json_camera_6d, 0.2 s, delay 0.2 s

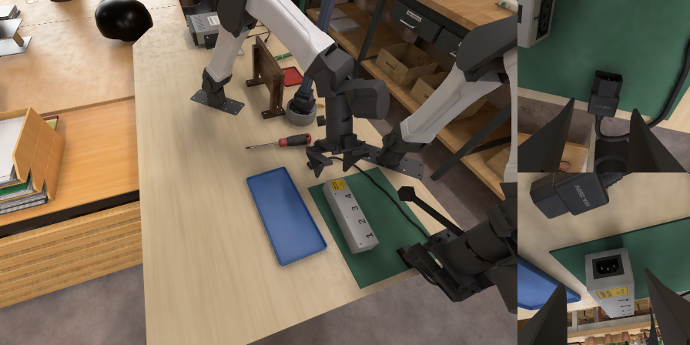R 187 -5 611, 13 92 38, 97 -20 14, 75. L 337 167 498, 3 62 79, 93 -31 21, 54. Camera 553, -1 -57 -82
{"right": {"position": [0.187, -0.005, 0.611], "rotation": [-0.199, -0.346, 0.917, 0.971, -0.197, 0.136], "gripper": 0.075}, "left": {"position": [0.337, 0.167, 0.498], "rotation": [-0.370, -0.726, 0.580, 0.929, -0.308, 0.208], "gripper": 0.054}}

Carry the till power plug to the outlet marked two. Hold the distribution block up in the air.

{"right": {"position": [0.201, 0.035, 0.606], "rotation": [-0.192, -0.327, 0.925, 0.970, -0.204, 0.129], "gripper": 0.075}, "left": {"position": [0.342, 0.193, 0.519], "rotation": [-0.370, -0.719, 0.588, 0.928, -0.312, 0.202], "gripper": 0.054}}
